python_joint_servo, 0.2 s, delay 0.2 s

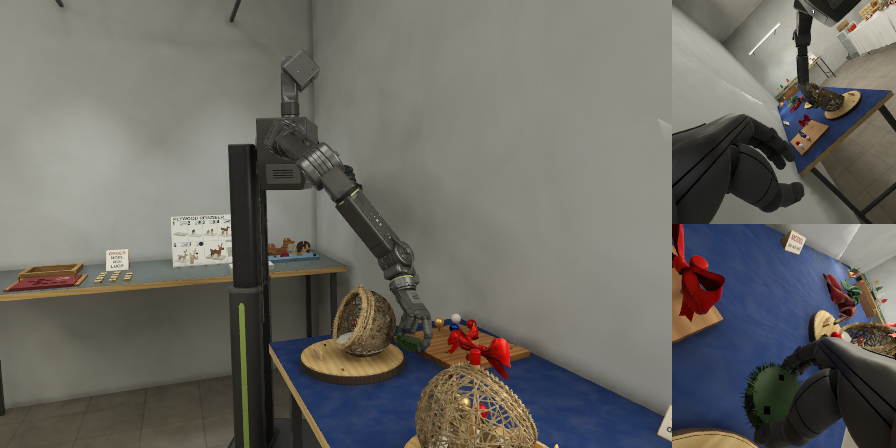R joints 62 61 -117 66 44 -39 92, 435 -561 90, -22 -8 -97, 66 -74 -9, 56, tips 13 4 104, 20 72 105, 5 73 105, -8 35 47, -18 35 43. L joints 94 125 -114 126 -39 62 87, 242 332 365, 14 -40 -91, -31 85 -42, 22, tips 12 -22 104, 20 -56 106, 5 -57 105, -8 -34 56, -18 -33 50. Torso joints 913. Base. Camera 372 -1632 473, -10 99 -10, 99 10 -2
right.servo_j([1.081, 1.065, -2.033, 1.149, 0.775, -0.689, 1.599])
right.gripper.move(0.056)
right.move_thumb(0.013, 0.004, 0.104)
right.move_index(0.020, 0.072, 0.105)
right.move_middle(0.005, 0.073, 0.105)
right.move_ring(-0.008, 0.035, 0.047)
right.move_little(-0.018, 0.035, 0.043)
left.servo_j([1.646, 2.180, -1.997, 2.198, -0.678, 1.090, 1.519])
left.gripper.move(0.022)
left.move_thumb(0.012, -0.022, 0.104)
left.move_index(0.020, -0.056, 0.106)
left.move_middle(0.005, -0.057, 0.105)
left.move_ring(-0.008, -0.034, 0.056)
left.move_little(-0.018, -0.033, 0.050)
torso.move(0.913)
base.move(0.000, 0.000, 0.000)

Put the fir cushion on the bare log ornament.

right.servo_j([0.897, 1.350, -2.011, 1.174, 0.757, -0.040, 1.163])
right.gripper.move(0.041)
right.move_thumb(0.013, 0.021, 0.103)
right.move_index(0.019, 0.064, 0.105)
right.move_middle(0.005, 0.065, 0.104)
right.move_little(-0.018, 0.034, 0.044)
left.servo_j([1.646, 2.179, -1.996, 2.198, -0.678, 1.089, 1.520])
left.move_index(0.020, -0.057, 0.106)
left.move_ring(-0.008, -0.034, 0.055)
